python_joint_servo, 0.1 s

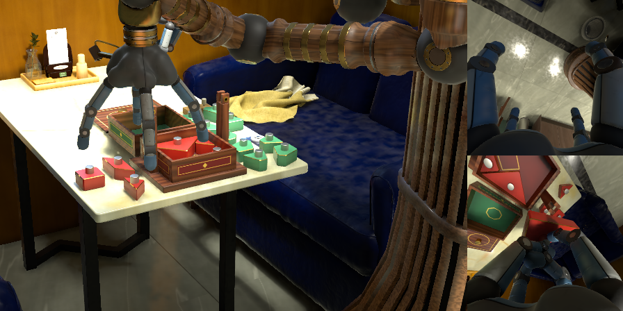R joints 92 102 -88 125 94 -66 18, 575 -472 313, 34 8 -94, 90 26 35, 0, tips 0 14 156, 19 0 178, 0 -25 113, -18 -1 178. L joints -51 81 66 106 -88 -115 38, 652 184 358, 0 0 -100, 0 -100 0, 195, tips 0 110 179, 110 0 179, 0 -110 179, -110 0 179. Torso joints 240. Base. Camera 773 1525 895, -20 -90 -39, -98 20 2
right.servo_j([1.604, 1.775, -1.537, 2.177, 1.634, -1.147, 0.321])
right.gripper.move(0.000)
right.move_thumb(0.000, 0.014, 0.156)
right.move_index(0.019, 0.000, 0.178)
right.move_middle(0.000, -0.025, 0.113)
right.move_ring(-0.018, -0.001, 0.178)
left.servo_j([-0.898, 1.421, 1.153, 1.851, -1.534, -2.012, 0.659])
left.gripper.move(0.195)
left.move_thumb(0.000, 0.110, 0.179)
left.move_index(0.110, 0.000, 0.179)
left.move_middle(0.000, -0.110, 0.179)
left.move_ring(-0.110, 0.000, 0.179)
torso.move(0.240)
base.move(0.000, 0.000, 0.000)

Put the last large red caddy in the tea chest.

right.servo_j([1.642, 1.714, -1.560, 2.253, 1.651, -1.141, 0.101])
right.move_thumb(0.000, 0.015, 0.155)
right.move_index(0.006, 0.000, 0.171)
right.move_middle(0.000, -0.026, 0.114)
right.move_ring(-0.005, -0.001, 0.171)
left.servo_j([-0.898, 1.420, 1.153, 1.850, -1.532, -2.011, 0.660])
